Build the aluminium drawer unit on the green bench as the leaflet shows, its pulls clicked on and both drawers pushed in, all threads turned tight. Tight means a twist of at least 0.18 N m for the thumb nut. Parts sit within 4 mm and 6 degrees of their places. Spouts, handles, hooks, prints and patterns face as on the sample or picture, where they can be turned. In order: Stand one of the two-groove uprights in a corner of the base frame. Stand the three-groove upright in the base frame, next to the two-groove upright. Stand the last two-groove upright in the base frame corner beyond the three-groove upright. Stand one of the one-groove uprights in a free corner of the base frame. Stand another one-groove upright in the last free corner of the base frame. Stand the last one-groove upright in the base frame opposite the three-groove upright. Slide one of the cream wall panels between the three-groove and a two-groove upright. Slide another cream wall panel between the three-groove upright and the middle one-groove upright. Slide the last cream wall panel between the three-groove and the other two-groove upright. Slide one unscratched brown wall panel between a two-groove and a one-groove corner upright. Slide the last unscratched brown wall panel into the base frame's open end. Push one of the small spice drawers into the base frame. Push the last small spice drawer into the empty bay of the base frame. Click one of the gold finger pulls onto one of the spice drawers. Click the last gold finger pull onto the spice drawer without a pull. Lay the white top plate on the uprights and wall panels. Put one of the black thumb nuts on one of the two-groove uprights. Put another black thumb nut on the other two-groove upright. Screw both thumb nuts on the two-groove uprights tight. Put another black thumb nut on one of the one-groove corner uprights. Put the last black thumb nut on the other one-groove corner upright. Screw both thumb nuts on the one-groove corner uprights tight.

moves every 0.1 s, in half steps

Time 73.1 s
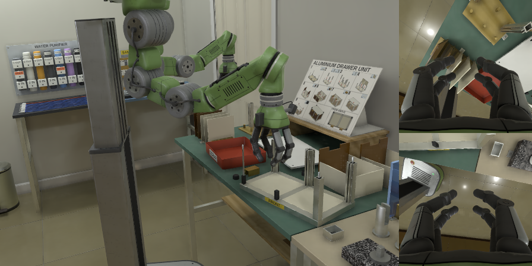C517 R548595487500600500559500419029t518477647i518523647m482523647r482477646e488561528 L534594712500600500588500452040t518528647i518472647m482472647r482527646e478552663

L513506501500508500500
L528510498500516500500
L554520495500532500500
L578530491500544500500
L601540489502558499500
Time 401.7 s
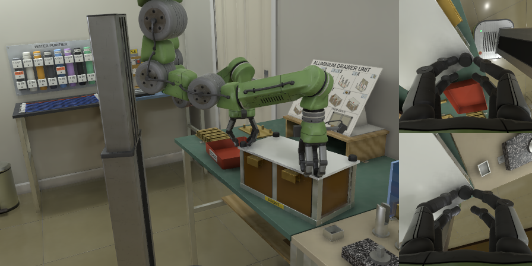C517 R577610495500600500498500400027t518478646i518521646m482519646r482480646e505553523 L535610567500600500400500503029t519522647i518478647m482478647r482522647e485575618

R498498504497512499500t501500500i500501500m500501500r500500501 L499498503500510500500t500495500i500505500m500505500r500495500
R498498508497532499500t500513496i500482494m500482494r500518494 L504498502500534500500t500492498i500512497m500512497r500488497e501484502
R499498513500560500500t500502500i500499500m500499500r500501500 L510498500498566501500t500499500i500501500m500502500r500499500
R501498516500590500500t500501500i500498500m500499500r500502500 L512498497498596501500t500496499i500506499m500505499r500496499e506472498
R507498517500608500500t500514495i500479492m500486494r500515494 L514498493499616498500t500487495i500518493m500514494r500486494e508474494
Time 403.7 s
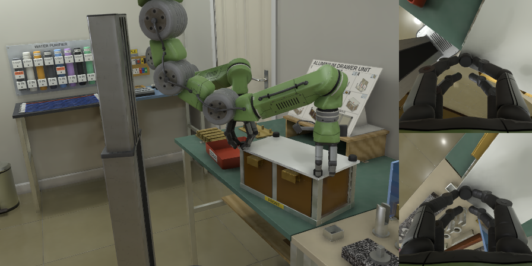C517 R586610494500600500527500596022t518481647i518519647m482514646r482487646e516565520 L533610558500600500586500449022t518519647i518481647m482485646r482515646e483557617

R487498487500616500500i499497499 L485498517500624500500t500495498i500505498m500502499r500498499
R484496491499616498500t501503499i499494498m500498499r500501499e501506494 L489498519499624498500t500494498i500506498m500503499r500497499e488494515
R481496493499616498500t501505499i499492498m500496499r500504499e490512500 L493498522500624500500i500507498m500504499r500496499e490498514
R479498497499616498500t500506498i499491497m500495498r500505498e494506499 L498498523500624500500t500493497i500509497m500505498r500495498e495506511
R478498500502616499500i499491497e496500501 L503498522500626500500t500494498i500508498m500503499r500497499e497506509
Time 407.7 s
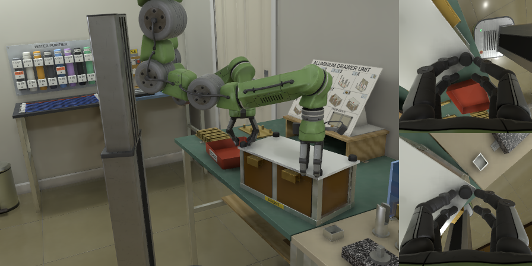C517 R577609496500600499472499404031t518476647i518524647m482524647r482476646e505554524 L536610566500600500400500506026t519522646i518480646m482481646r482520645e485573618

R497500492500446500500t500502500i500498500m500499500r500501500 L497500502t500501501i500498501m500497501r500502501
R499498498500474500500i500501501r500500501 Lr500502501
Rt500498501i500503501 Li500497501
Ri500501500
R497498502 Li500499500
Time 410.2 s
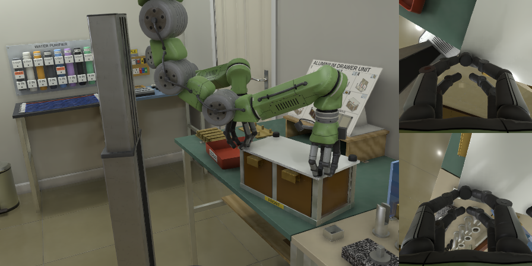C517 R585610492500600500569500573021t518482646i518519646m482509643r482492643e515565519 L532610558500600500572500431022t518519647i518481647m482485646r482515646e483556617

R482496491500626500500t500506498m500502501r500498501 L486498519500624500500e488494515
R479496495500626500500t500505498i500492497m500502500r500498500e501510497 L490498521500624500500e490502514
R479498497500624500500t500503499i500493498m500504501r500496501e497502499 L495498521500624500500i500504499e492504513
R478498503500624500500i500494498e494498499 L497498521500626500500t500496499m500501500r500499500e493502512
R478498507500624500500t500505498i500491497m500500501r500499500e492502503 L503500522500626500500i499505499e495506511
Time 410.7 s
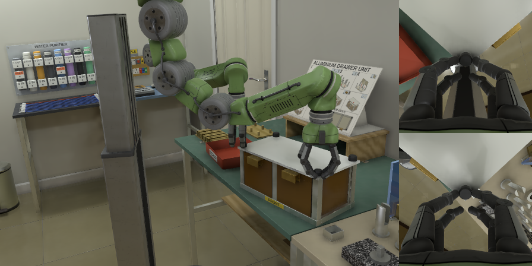C517 R581610490500600500598500481022t518481647i518519646m482512644r482488644e513568519 L531610563500600500481500402022t518519647i518481647m482485646r482516646e480556621

R479498512500624500500t500508497i500488496m500496498r500504498 L506500520500624500500e498500508
R482498512499614498500t500504499i500494498m500498499r500502499e493510504 L508498516500614500500t500498499i500502499e501496504
R489498512500590500500t500500501i500499500m500501500r500499500 L508498512500590500500t500499500i500499500m500499500r500501500
R494496509500550500500t500499500i500501500m500504501r500497501 L504498507500550500500t500501500i500499500m500498500r500502500
R498494501500496500500t500498500i500502500m500504501r500496501 L497496502500496500500t500502500i500498500m500497500r500503500
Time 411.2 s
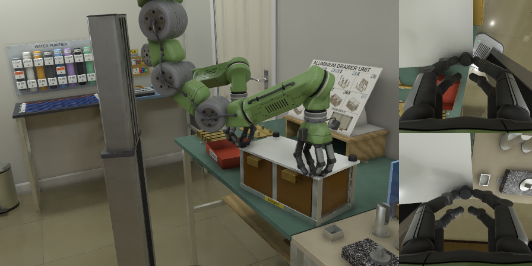C517 R578609493500600500550500414024t518480647i518521647m482512644r482488644e510571520 L533610566500600500414500450024t519520647i518480647m482484646r482516646e480555622

R503494493500446500500t500498500i500502500m500504501r500496501 L491494497500448500500t500502500i500498500m500497500r500503500
R508494490500408500500t500497500i500503500m500504501r500496501 L487496492500410500500t500503500i500497500m500497500r500503500
R512498492500390500500t500496500i500503500m500507501r500492501 L489498488500388500500t500504499i500496499m500494500r500506500
R515498494500384500500m500507501r500492501 L490498485500382500500m500494500
R515498497500382500500m500506501r500493501 L493498483500382500500m500495501r500504501
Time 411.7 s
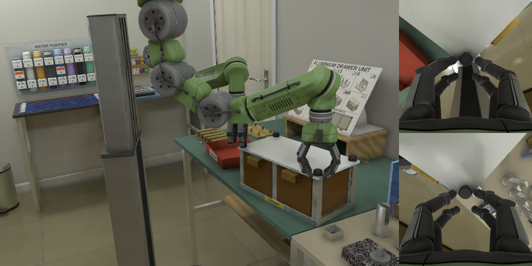C517 R581609490499600500598501482032t518476647i518524647m482520646r482479645e512567519 L531609563500600500482500402033t519525646i518476647m482478646r482522646e481558621

R516498502500380500500m500504501r500496501 L498500482500382500500
R516498506499380498500m500503501 L503500483500380500500
R515496512496382498500 L504498485498380504500t500499500r500501500
R512496514495382496500 L508498487496382505500i500501500
R508498516496382493500r500499500 L512500492493382504500
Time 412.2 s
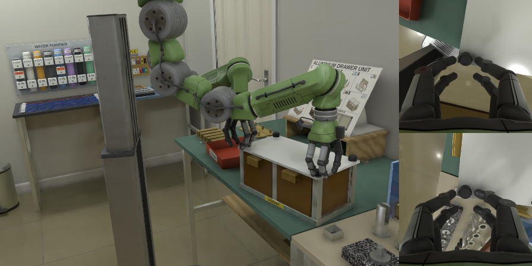C517 R585609492502600498563500577033t518475647i518524647m482524647r482477646e514564520 L533609558498600498577500437033t519524646i518475646m482476647r482524647e484564617

R505502518496382493500 L514502495492382503500
R502502521497382492500 L513502498492382503500
R498500518499392491500t500503499i500498499m500498499r500501500 L514500500494392502500t500499500i500501500m500503500r500498500
R497498514500414493500t500507498i500491498m500491498r500508498 L511500502493414500500t500493498i500510497m500511497r500489497
R497498509501444494500t500502500i500499500m500499500r500501500 L507498503494442499500t500499500i500502500m500503499r500498500
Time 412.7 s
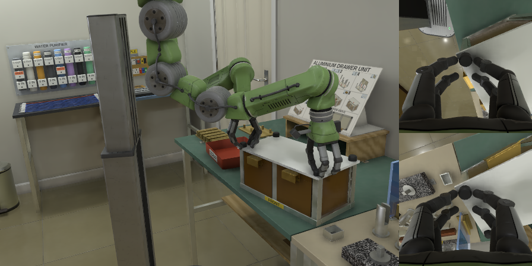C517 R586609496509600502478500597024t518480646i518520646m482519645r482480645e510563522 L536610558502600490598500522024t519520645i518480645m482482646r482519645e485570617

R496498505501474497500t500506498i500492498m500492498r500508498 L501498502497472499500t500493498i500510497m500510497r500490497
R497498502t500498501i500503501m500503501r500498501 Lt500502501i500497501m500495501r500504501
Li500496501
R498498501500500500500t500497501 Lt500503501i500495502
Li500498501
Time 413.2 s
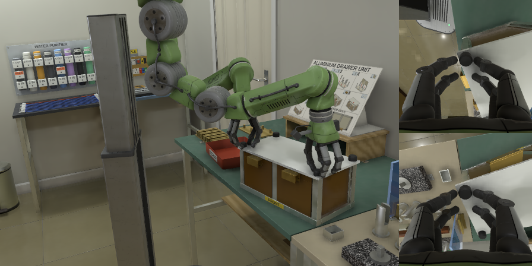C517 R586609496510599503471500596029t518478647i518522646m482521646r482479646e510563522 L537609557503599490596500529030t519522646i518477647m482478646r482521646e485571617

hold
Re502518499 Lt500499500i500501499
Rt500501500e502518499 Lt500499500
Rt500505500i500495500m500496500r500504500 Lt500495500i500505500m500504500r500496500
Rt500505500
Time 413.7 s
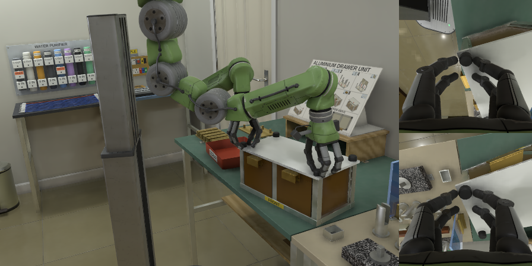C517 R586609496510599503471500596024t518480647i518520647m482520646r482480646e510565521 L537609557503599490596500529025t519520647i518479646m482479646r482520646e485571617

Rt500505500i500495500m500495500r500504500 Lt500495500i500504500m500504500r500496500
Rt500501500i500501500m500495500r500504500 Lt500501500i500501500m500504501r500496501
Ri500500499m500495500r500504500 Lm500504501r500496501
Rm500495500r500504500 Lm500505500r500495500
Rm500495500r500504500 Lm500506500r500494500
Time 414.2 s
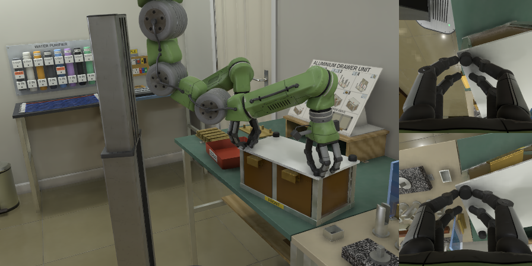C517 R586609496510599503471500596023t518481647i518520646m482513646r482486646e510565521 L537609557503599490596500529025t519521647i518480647m482486647r482514647e485571617

Ri500501500m500495500r500504500 Lm500506500r500494500
Rm500495500r500504500 Lm500506500r500494500
Rm500495500r500504500 Lm500506500r500494500
Rm500495500r500504500 Lm500506500r500494500
Rr500504500 Lt500494498i500509497m500508496r500492496
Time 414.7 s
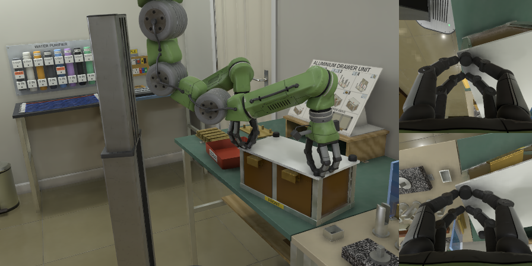C517 R586609496510599503471500596024t518481647i518521646m482506647r482491647e510565521 L537609557503599490596500529025t519521647i518480647m482493648r482507648e485571617

Rr500505500 Lt500488495i500518493m500515491r500485491
Rt500505498i500496499m500495498r500504498 Lt500483494i500524490m500521487r500479487
Rt500511496i500487496m500487493r500512494 L499500503499500498500t500484494
Rt500516493i500479492m500479488r500519489
R498496504t500517493i500478491m500478487r500521488
R498496504 Li500523490
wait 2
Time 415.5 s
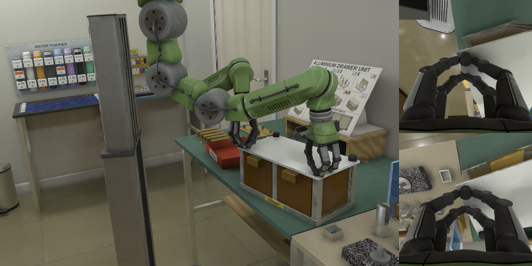C517 R586610496510599503471500596019t518483646i518518646m482504646r482494646e510565521 L537610557503599490596500529020t519518646i518482646m482495645r482505646e484571618

R498496497499546498500 L489500502500546500500
R498498489499594498500 L484500501500594500500
R495498486500616500500 L482500505500616500500
R494498487500610500500 L483500507500610500500
R496498493500572500500 L489500505500572500500
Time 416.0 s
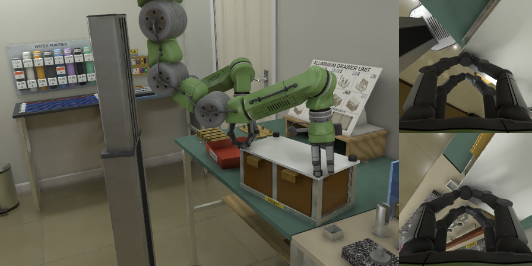C517 R586610493510599496532500595019t518483646i518518646m482504646r482494646e510568522 L534610558497599490595500468020t519518646i518482646m482495645r482505646e485568618

hold
hold
hold
R493496497500546500500 L493500507500546500500
R488496493502594499500 L488500511500594500500
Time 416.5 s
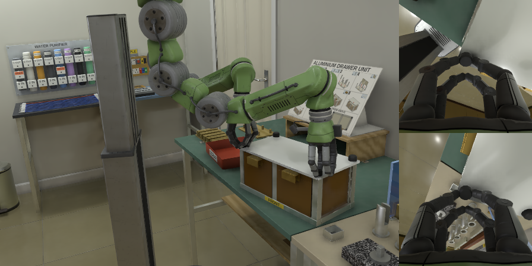C517 R585610492508599493561500579019t518483646i518518646m482504646r482494645e510568522 L533610558494599492579500439020t519518646i518482646m482495645r482505646e485566618

R486496493500616500500 L487500516498616501500t500488495i500520492m500517491r500483491
R485496496500610500500 L490500517498610501500t500486495i500522491m500519490r500481490
R489496498499572498500 L493500512500572500500t499485494i500523490m500520489r500480489
L496500505500530500500
R498496501500504500500
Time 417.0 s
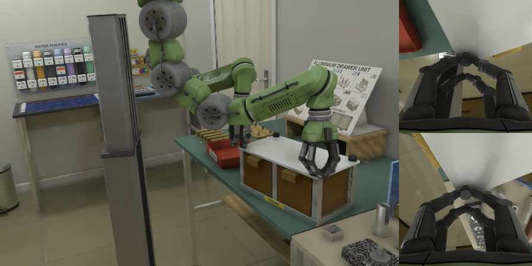C517 R583610491502599489598500518019t518483646i518518646m482504646r482494645e511569522 L531610561490599498518500402020t519518646i518482646m482495645r482505646e485561617

hold
hold
R491496501500546500500 L498500508500546500500
R485496503500594500500 L498500516499592498500
R483496507500616500500 L501500519499616498500
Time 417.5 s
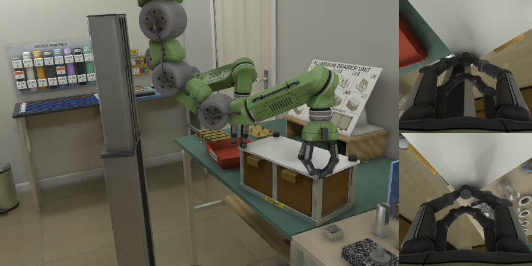C517 R581610490498599489599500488020t516482647i518518646m482504646r482494645e512569522 L531610562490599501488500401020t518518646i518482646m482495645r482505646e485559617

R483498511502610499500 L504500517500610500500
R490496514502574499500 L503500512500574500500
hold
R498496511502506499500t502511495i500481492m500477488r500521489 L498500504
hold
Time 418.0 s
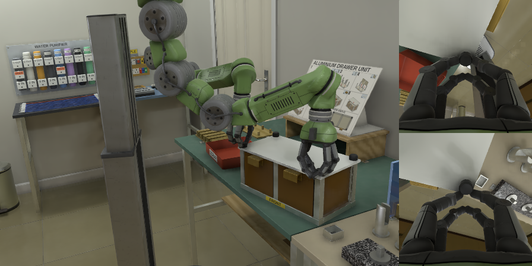C517 R579610490493599491579500439011t517489645i518516645m482504646r482494646e513570521 L532610565492599506440500420019t519518646i518482646m482495645r482505646e484555618

hold
Rt501508497i500485494m500483491r500517492 Lt500489496i500517494m500515492r500485492
Rt500503499i500495498m500494497r500506497 Lt500496499i500506499m500505498r500495498
Rt500499500i500501500m500501500r500500499 L497498502t500501500i500499500m500499500r500501500
Rt500499500i500501500m500501500r500499500 Li500499500m500499500r500501500
R500496507t501498500i500500499m500502500r500499500 Lt500502500i500499500m500499500r500501500
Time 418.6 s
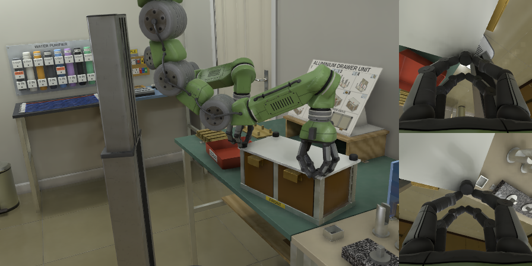C517 R579609491494599491579500439016t517488645i518520646m482506647r482492646e513570521 L532609565492600506440500420023t519519646i518480646m482493646r482507646e484555618

Rt501498499i500500499m500502499r500498499 Lt500502500i500498500m500498500r500502500
Rt501494500i500504500m500507500r500493500 Lt500506500i500494500m500493500r500507500
Rt501487500i500511500m500517500r500484500 Lt499508500i500490500m500484500r500516500
Rt501487501i500512500m500517500r500486501 Lt499505500i500489500m500485500r500516500
Rt500494501i500507501m500512500r500490501 Lt500501500i500491500
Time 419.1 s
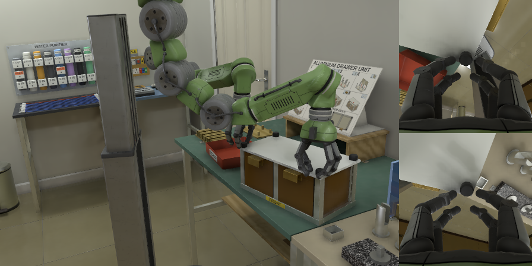C517 R579609492494599492579500439038t518475646i518529646m482519646r482479646e513569521 L532609565492600506440500420039t518527646i518472646m482480646r482520646e484555617

Rt500500501i500500501 Lt500498500i500494500
Ri500496500r500498500 L497498502
R497496502i500495500 L498496504m500499500
R497492502i500495500 L499494503i500502500
R497490502 L498492501i500506500
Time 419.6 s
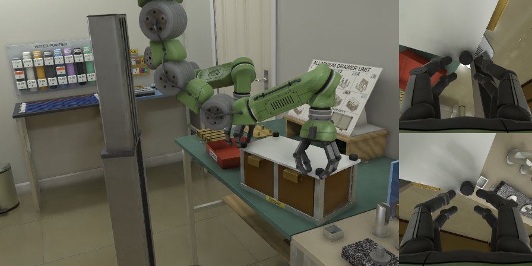C517 R579609491494599492579500439036t518475647i518527646m482525646r482475647e513569521 L532609565492599506439500420042t518525646i518467646m482475646r482525646e484555618

R498486501 L498486501i500507500
R498480501e502480499 L497480502i500506500
R498472501e502474499 L497474502
R497470502e502476499 L497472502
R497476502e502484499 L498476501
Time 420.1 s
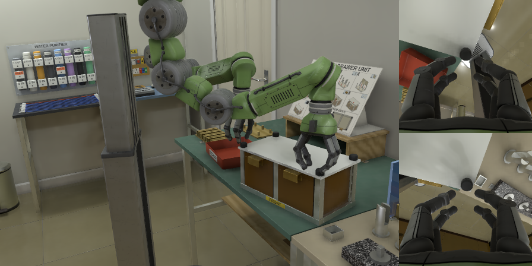C517 R579604491494599492580500439034t518475647i518525647m482525646r482475647e514565521 L532605565492600506440500420035t518525646i518474646m482475646r482525646e484552617

R497482502e502484499 L499482503e505498497
R497488502e500488500 L499488503e505502497
R498492501e500490500
R499494503e500492500 L498496501
Re500494500
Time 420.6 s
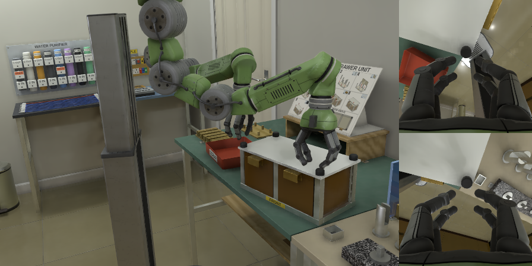C517 R579601491494599492580500439034t518475647i518525647m482525646r482475647e513562521 L532601565492600506440500420035t518525646i518475646m482475646r482525646e485551617

hold
hold
R499502503 L497504502
R502506503 L498510501
R506512506 L498518501
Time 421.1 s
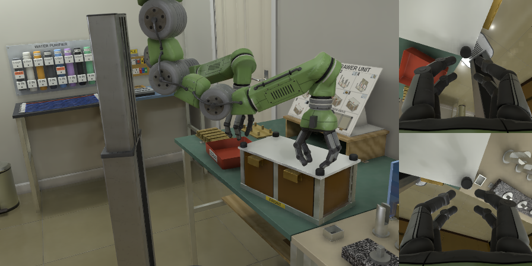C517 R579602492494599492579500439034t518475647i518525647m482525646r482475647e514562521 L532602565492599506439500420035t518525646i518475646m482475646r482525646e485552617

R509518506e504502502 L498522501
R505524504 L498524501500500500500
R499524503 L498524501
R497520502 L498518501
R498512501499498498500t500501500i500499500m500499500r500501500 L497510502500498500500t500499500i500501500r500499500
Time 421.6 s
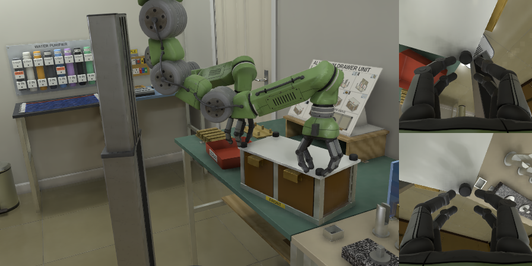C517 R581608492493599492579500439034t518475647i518525647m482525646r482475647e514564521 L532608564492599506440500420035t518525646i518475646m482475646r482525646e485555617

R498504501499490498500t500504499i500494499m500494499r500506499 L497502502500492500500t500496499i500505499m500504499r500495499
R500500500500482500500t501500500i500499500m500500501r500501500 L497500499500482500500t500499500i500501500m500500501r500499500
R500498500500476500500t500499500m500501500 L497498499500476500500t500496499i500506499m500506499r500495499
R503496501500470500500 L496498498500470500500t500501501i500498501m500499501r500502501
R506498501500442500500m500501500 L494498494500442500500i500498501
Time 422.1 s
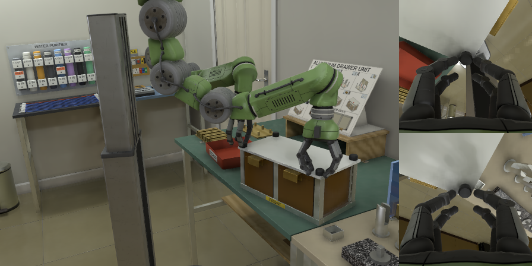C517 R581608492495599491589500453032t518475646i518523646m482524646r482477646e513564522 L532609564490599505453500412027t518522646i518479646m482479646r482522646e485556617

R511498498500412500500i500501500 L493500490500412500500
R512498499500396500500 L495500486499396498500t500501500
R514498503500392500500 L498500487500392500500
R512498507500390500500 L503498486500390500500
R513498508499392498500 L505498487500390500500
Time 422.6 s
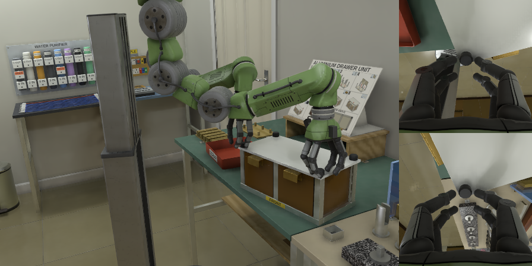C517 R585608492504599491592500539033t518475646i518524646m482524647r482476646e512564522 L532609560490599496539500408032t518524647i518476647m482476647r482524647e485563617

R511500512499392498500 L507500488500390500500
R509502513500392500500e493488500 L509502492500392500500
R505500514500390500500e494484499 L511504495500392500500
R501502516500390500500t500502500i500498500m500498500r500502500 L512504497500392500500t500498500i500502500m500502500r500498500
R500500517500392500500t500503500i500495499m500495499r500505499 L512502499500390500500t500496499i500506499m500506499r500494499
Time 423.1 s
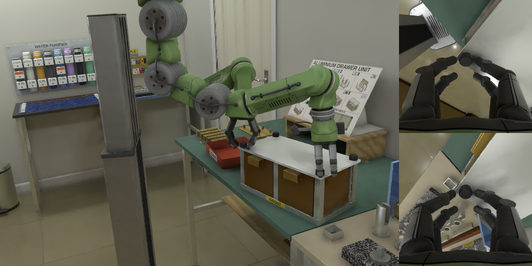C517 R588609495510599498519500598032t518476646i518524646m482524647r482476646e510561522 L535609557498599490598500480031t518524647i518476647m482476647r482524647e485571617

R498498518500400500500t500510497i500485495m500485495r500515495 L511500502500398500500t500491497i500513496m500513496r500487496
R498498511499434498500t500502499i500497499m500497499r500503499 L509500503500434500500t500500501i500499500m500499500r500500501
Rt500498501i500503502m500504502r500496502 L502500503500474500500t500502501i500496501m500496501r500504501
Ri500504502r500492503 Lt500503501
R497498502500500500500i500503501m500504501
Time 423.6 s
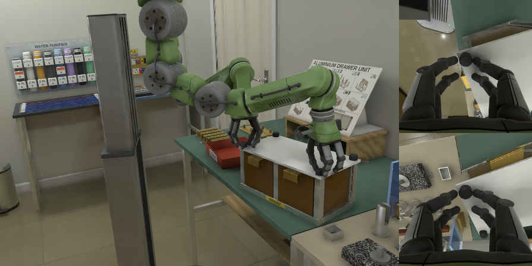C517 R588609497510599503471500596027t518478646i518521647m482521647r482480646e510560522 L537609557503599490596500529027t518521646i518478646m482479646r482521646e485573617

Lt500503500
Lt500503501m500499500
hold
Rt500503500i500498500m500498500r500503500 L501500502t500499501i500503500m500502500r500498500
R498498504t500505500i500495500m500496500r500505500 Lt500495500i500505500m500505500r500495500
Rt500505500i500495500m500496500r500505500 L498500501t500495500i500505500
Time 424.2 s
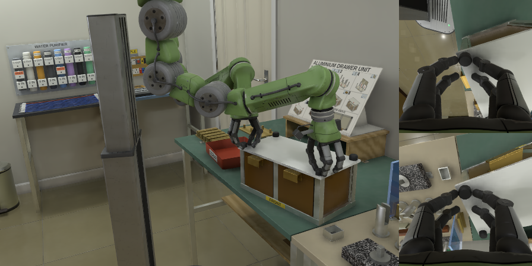C517 R588609497510599503471500596025t518480647i518521647m482520646r482480647e510560522 L537609557503599490596500528025t518521647i518479647m482480646r482520646e486573617

Rt500501500i500495500m500496500r500505500 Lt500495500i500501500m500505500r500495500
Ri500499500m500496500r500505500 Lt500499500m500505500r500495500
Rt500500499m500496500r500505500 Lm500505500r500495500
Rm500496500r500505500 Li500500499m500505500r500495500
Rm500496500r500505500 Lm500505500r500495500
